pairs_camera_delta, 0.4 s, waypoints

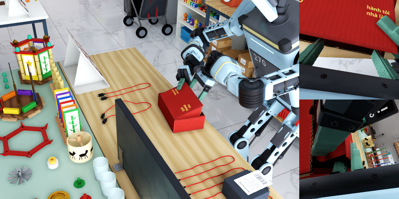R 147 -52 1645, -37 69 -62, -32 -72 -61, 7. L 214 -22 1627, -48 79 37, -28 -55 79, 100. Base. Camera 987, 1 -83 -56

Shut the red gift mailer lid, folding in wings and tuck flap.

R: position x=+6 y=+5 z=+6 rotation rx=-0.7 ry=-1.1 rz=+0.6 grip=-2 | L: position x=-2 y=+2 z=-1 rotation rx=-0.2 ry=-1.4 rz=-0.2
